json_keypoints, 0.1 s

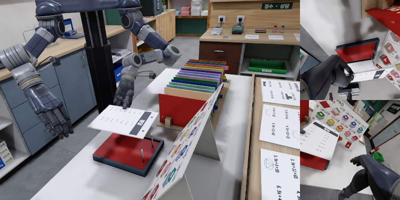R 710 -160 188, 0 0 -100, 81 58 0, 96, tips 15 -12 123, 21 106 124, 4 106 125, -13 107 122, -28 104 102. L 615 61 146, 96 -29 -1, 9 25 96, 0, tips 14 -40 123, 17 -52 125, 6 -45 62, -11 -43 56, -22 -41 51. Base. Camera 1318 5 562, -85 19 -48, 25 97 -6
{"right": {"points": [710.2, -160.5, 307.7, 662.7, -194.1, 187.8, 756.9, -126.5, 187.7], "thumb": [14.9, -12.1, 123.1], "index": [21.1, 105.7, 124.2], "middle": [3.9, 106.3, 125.3], "ring": [-12.6, 106.7, 121.6], "little": [-28.2, 104.4, 102.2]}, "left": {"points": [499.9, 96.1, 148.0, 615.6, 63.8, 155.9, 613.8, 58.8, 136.6], "thumb": [13.7, -40.3, 123.2], "index": [17.1, -52.2, 125.3], "middle": [6.3, -45.1, 62.4], "ring": [-10.6, -42.7, 55.5], "little": [-22.0, -41.4, 50.9]}, "base": [0.0, 0.0, 0.000]}

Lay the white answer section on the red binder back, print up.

{"right": {"points": [710.2, -160.4, 307.8, 662.6, -194.1, 187.9, 756.9, -126.4, 187.7]}, "left": {"points": [505.8, 105.4, 119.2, 617.2, 61.3, 130.9, 616.2, 58.1, 111.2], "thumb": [23.7, -68.3, 109.2], "index": [22.2, -23.7, 109.7], "middle": [6.3, -45.0, 62.2], "ring": [-10.8, -43.0, 55.2], "little": [-21.5, -41.4, 50.9]}, "base": [0.0, 0.1, 0.000]}
